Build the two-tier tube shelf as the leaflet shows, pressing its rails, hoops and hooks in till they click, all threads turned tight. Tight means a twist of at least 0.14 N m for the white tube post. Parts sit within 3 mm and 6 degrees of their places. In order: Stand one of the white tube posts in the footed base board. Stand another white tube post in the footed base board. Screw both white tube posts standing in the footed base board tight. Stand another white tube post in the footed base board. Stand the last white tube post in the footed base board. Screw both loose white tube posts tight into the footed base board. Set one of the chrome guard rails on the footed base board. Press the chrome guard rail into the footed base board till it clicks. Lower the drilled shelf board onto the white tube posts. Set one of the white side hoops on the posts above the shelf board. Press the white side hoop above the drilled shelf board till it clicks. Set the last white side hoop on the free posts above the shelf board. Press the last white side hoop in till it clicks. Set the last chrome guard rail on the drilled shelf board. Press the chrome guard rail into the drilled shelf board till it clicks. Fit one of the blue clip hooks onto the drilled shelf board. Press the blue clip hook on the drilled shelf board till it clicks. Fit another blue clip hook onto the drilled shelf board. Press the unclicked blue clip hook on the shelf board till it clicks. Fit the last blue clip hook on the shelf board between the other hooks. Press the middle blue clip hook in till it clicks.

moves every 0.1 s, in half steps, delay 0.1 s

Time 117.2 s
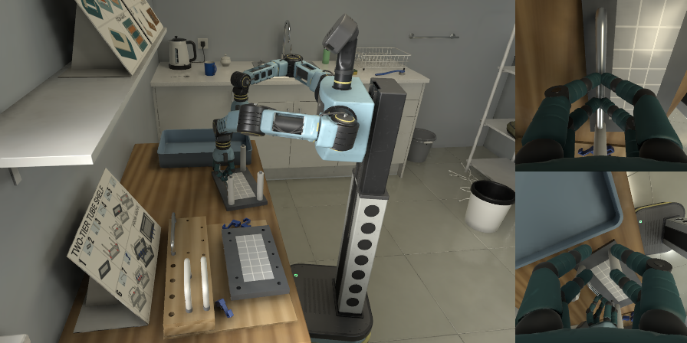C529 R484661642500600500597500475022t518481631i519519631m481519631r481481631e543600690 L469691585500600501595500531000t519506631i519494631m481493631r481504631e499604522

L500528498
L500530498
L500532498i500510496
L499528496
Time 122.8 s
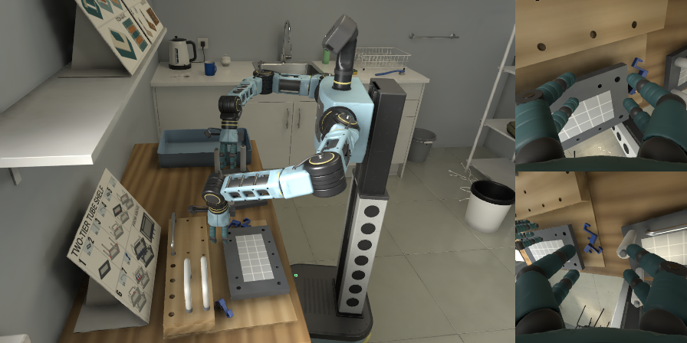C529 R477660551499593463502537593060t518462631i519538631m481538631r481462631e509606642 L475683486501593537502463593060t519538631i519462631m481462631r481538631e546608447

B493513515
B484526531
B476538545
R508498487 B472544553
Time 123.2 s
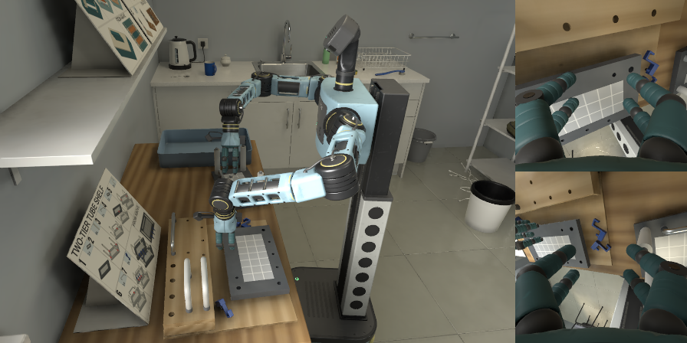C529 R482660535502592462495538592060t518462631i519538631m481538631r481462631e509606626 L486683470498593537495463593060t519538631i519462631m481462631r481538631e560608435

B473543551
B478535542
B487521526
hold
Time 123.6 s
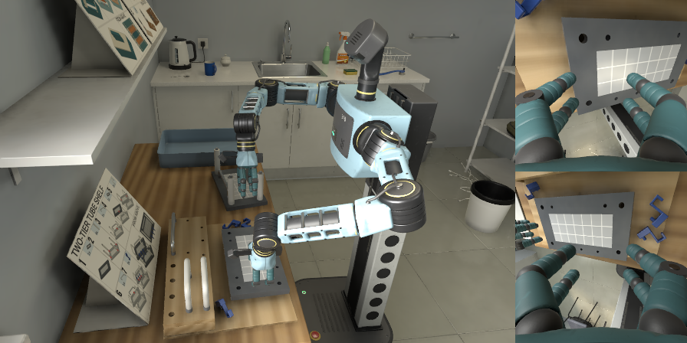C529 R498659504506593464484537592060t518462631i519538631m481538631r481462631e511606602 L509684440493592538484462591060t519538631i519462631m481462631r481538631e584607417

hold
hold
hold
hold
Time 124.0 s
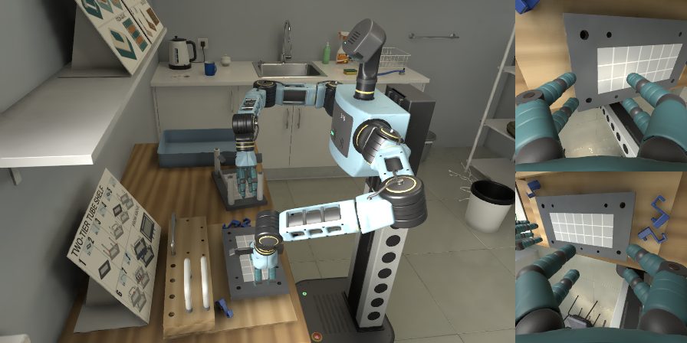C529 R496660507506593463484538591060t518462631i519538631m481538631r481462631e510606602 L507683443494593536484463591060t519538631i519462631m481462631r481538631e584608418

hold
hold
hold
R500520506
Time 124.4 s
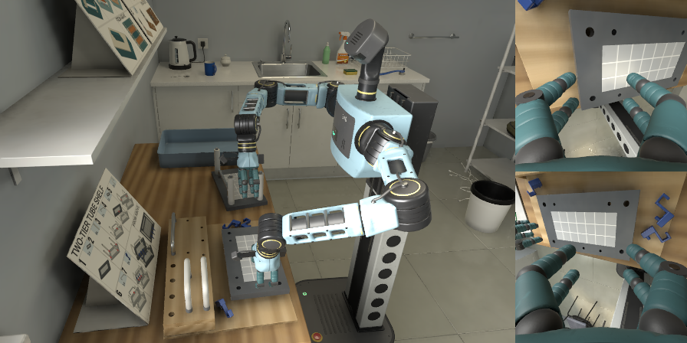C529 R497660506506593463484537591060t518462631i519538631m481538631r481462631e510606601 L508683442493593537484463591060t519538631i519462631m481462631r481538631e585608418

R502544502
R504580502
R504604504
R502618506
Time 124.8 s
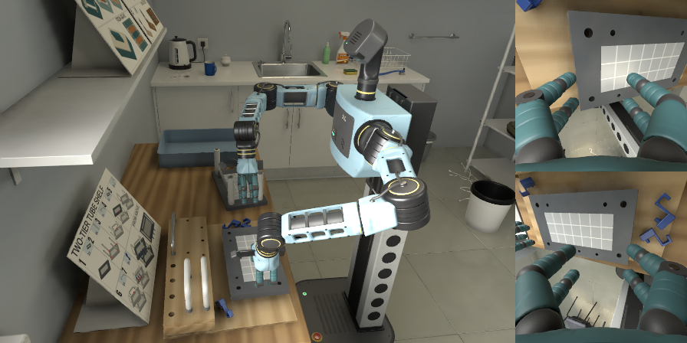C529 R496670506506593463484537591060t518462631i519538631m481538631r481462631e510611601 L508684442493593537484463591060t519538631i519462631m481462631r481538631e585608418

R502616506
R502596506 L502498502
R502572506
R502540504
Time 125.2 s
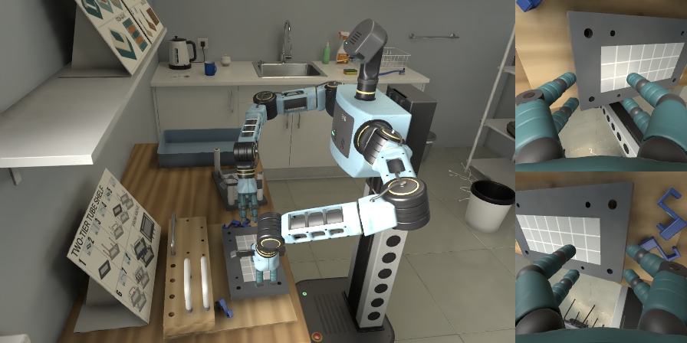C529 R496687507506593463484537591060t518462631i519538631m481538631r481462631e511620600 L508683442493593537484463591060t519538631i519462631m481462631r481538631e585608418

hold
hold
R502500502
hold
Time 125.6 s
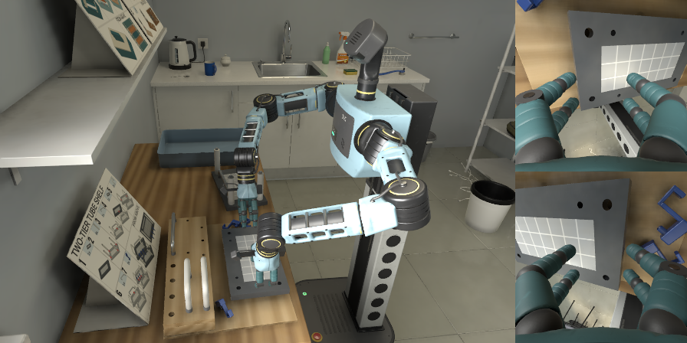C529 R496690507506593463484537591060t518462631i519538631m481538631r481462631e512621600 L508683442493593537484463591060t519538631i519462631m481462631r481538631e585608418

hold
R502516500 L502518504
R504534498498498500500 L502538506
R504548498 L502556508
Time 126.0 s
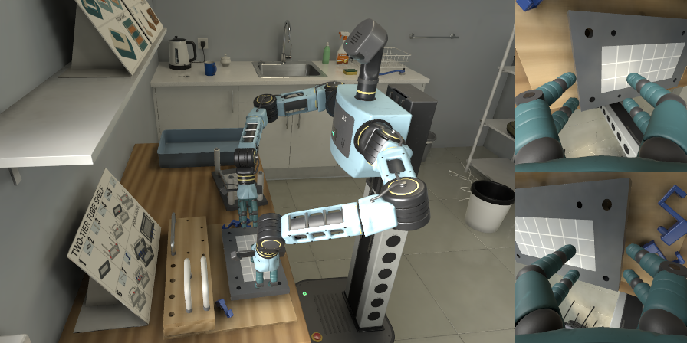C529 R497692506506593463484537591060t518462631i519538631m481538631r481462631e512622599 L508686442493593537484463591060t519538631i519462631m481462631r481538631e584608418

R502548500 L502562508
R502534502500500500500e506518492 L502558506e478516504
Re502508492 L502550506e482520504
R504504496 L502532510
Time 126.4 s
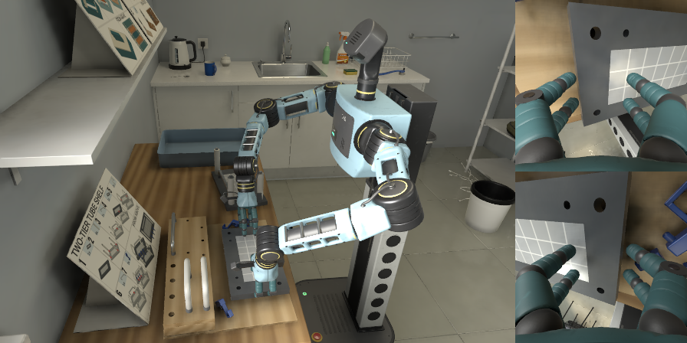C529 R497698506507593463483538591060t518462631i519538631m481538631r481462631e513625598 L508695443494593537484463591060t519538631i519462631m481462631r481538631e581609418

R504498490 L500516516
R504498484 L498504522
R504498482 L498500522
R506498482 L498498522
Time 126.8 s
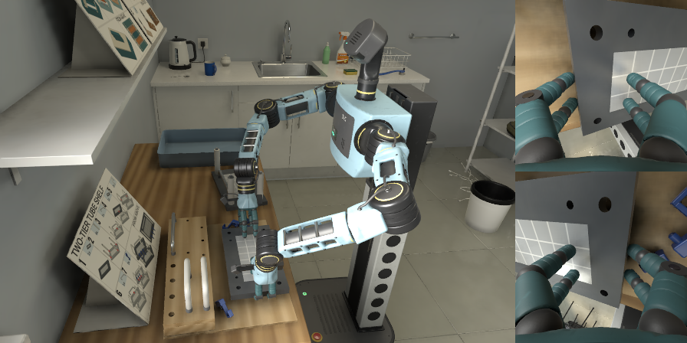C529 R497698504507593463483537591062t518462631i519541631m481541631r481462631e513625596 L508698445493593536484463591063t519538631i519459631m481459631r481538631e579611419

R506498482i500497500m500497500 L498500522500500500500i500503500
Ri500494500m500494500 L500500518i500506500m500506500
R504500488i500491501m500491500 Li500508500
Ri500488501m500488500 Li500511500m500511500
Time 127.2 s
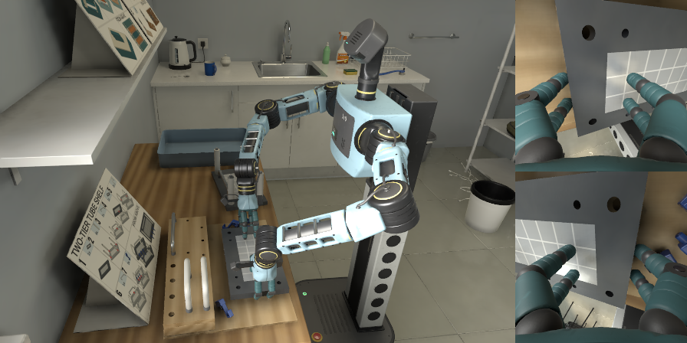C529 R497698503506593464483536592068t518462631i519546630m481546631r481462631e513625594 L507698447493593535483464592068t519538631i519454631m481454631r481538631e578611419

Ri500486501m500486501 Li500513500m500513500
Ri500485501m500485501 Li500515500m500515500
Ri500483500m500483500 Li500516500m500516500
R506488492i500482500m500482500 L500488512i500517500m500517500
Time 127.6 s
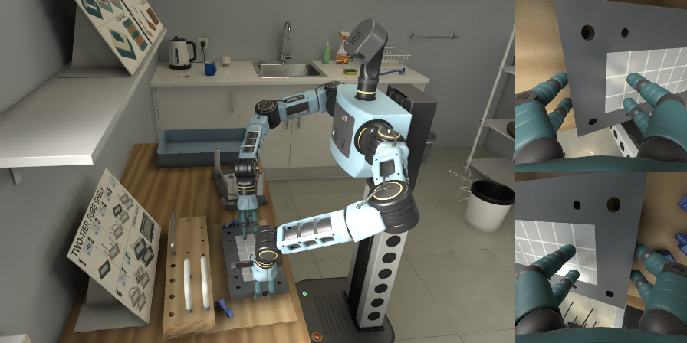C529 R497698503506593465483536592067t518462631i519546631m481546631r481462631e513625593 L507698446493593535483464592068t519538631i519454631m481454631r481538631e579611419

R506464492i500481500m500481500 L500464512i500519500m500519500
R506432492i500480499m500480499 L500432512i500520499m500520499
R506400494i500478499m500478499 L502400514i500522499m500522499
R506382500i500477498m500477498 L502382522i500523499m500523499
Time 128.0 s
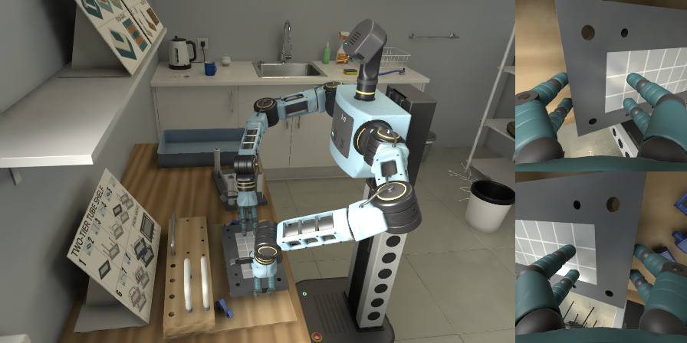C529 R497690503506593464484536592066t518462631i519545631m481545631r481462631e512621595 L507690446493593535483464592067t519538631i519455631m481455631r481538631e582610418

R504376510i500476498m500476498 L499378532i500524498m500524498
R499388530i500475498m500475498 L495388554504500500500i500525498m500525498
R495404554496496498500i500475497m500474497 L492406580504498500500i500525497m500525497
R490428578i500474497m500473497 L490428606i500526497m500526497
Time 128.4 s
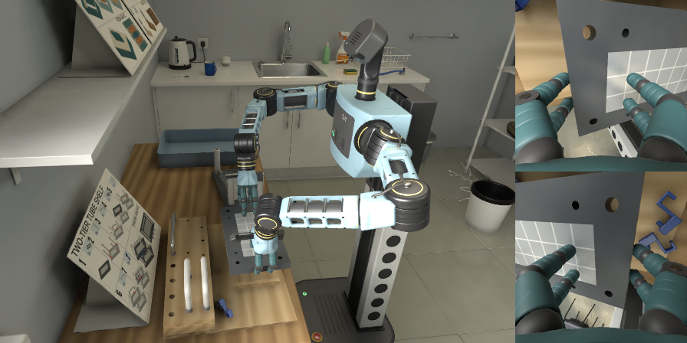C529 R496672508506593465484536592065t518462631i519543631m481544631r481462631e510612602 L507672451493593535482465592066t519538631i519456631m481456631r481538631e585607418

R488450596496494498500i500473496m500472496 L487450624504498500500i500527496m500527497
R486466604i500473496m500472496 L487468634504498500500i500528496m500528497e446478511
R486478608496494500500i500472496m500471496 L487478636504496500500i500529496m500529496e434474517
R486482608i500471496m500471496 L487482638i500529496m500530496
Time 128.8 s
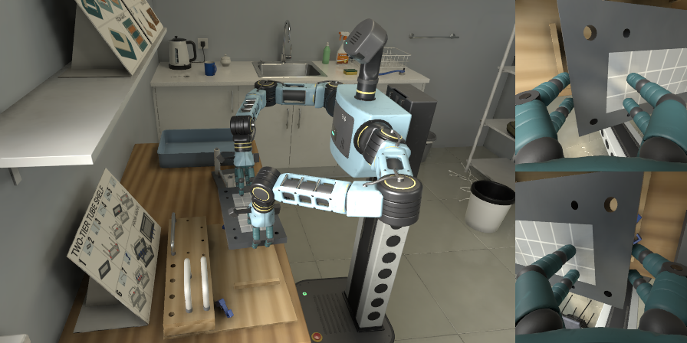C529 R492666526507593465482536592064t518462631i519542631m481543631r481462631e512610618 L504666469493594534480465592065t519538631i519457631m481457631r481538631e578604419

R486482608494494500500i500471495m500470495 L487482638506496502500i500530495
R486482608494494498500i500470495m500469495 L487482638i500531495m500531495
R486482608496494498500i500470495m500469495 L487482640506496502500m500531495
R488484606496494498500i500469495m500468495e540494575 L487482640i500532494m500532494e411472546
